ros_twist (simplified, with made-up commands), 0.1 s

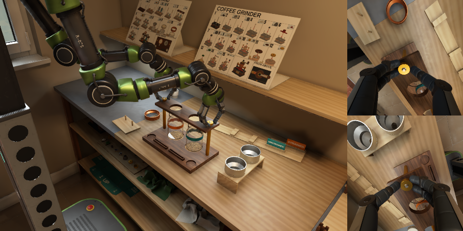R 512 -462 1021, 0 0 -100, -93 36 0, 21, tips 0 -19 145, 12 18 146, -12 22 146. L 512 -170 1023, 1 0 -100, 85 -53 0, 21, tips 0 19 145, 12 -19 147, -12 -19 146. Base. Camera -248 -1043 1623, 58 62 -52, 73 -68 0

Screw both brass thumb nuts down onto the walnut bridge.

right_twist: {linear: {x: 0.007, y: 0.000, z: 0.000}, angular: {x: 0.01, y: 0.00, z: 1.13}}
right_gripper: {position: 0.021}
right_thumb: {thumb_x: 0.000, thumb_y: 0.000, thumb_z: 0.000}
right_index: {index_x: 0.000, index_y: 0.000, index_z: 0.000}
right_middle: {middle_x: 0.000, middle_y: 0.000, middle_z: 0.000}
left_twist: {linear: {x: -0.010, y: -0.002, z: -0.011}, angular: {x: 0.00, y: 0.00, z: 1.31}}
left_gripper: {position: 0.021}
left_thumb: {thumb_x: 0.000, thumb_y: 0.000, thumb_z: 0.000}
left_index: {index_x: 0.000, index_y: 0.000, index_z: 0.000}
left_middle: {middle_x: 0.000, middle_y: 0.000, middle_z: 0.000}
cmd_vel: {linear: {x: 0.000, y: 0.000}, angular: {z: 0.00}}
